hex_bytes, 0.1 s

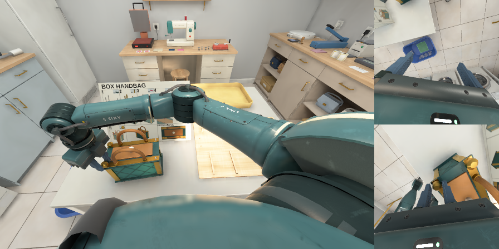R -289 426 227, 1 100 0, 23 0 97, 27. L -547 150 125, 0 100 0, -39 0 -92, 110. Base. Head -29 46. Camera 576, 0 72 70, 100 0 0

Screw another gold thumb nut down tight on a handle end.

7FF80080080080D525C0B800800800800800800000800800800800800
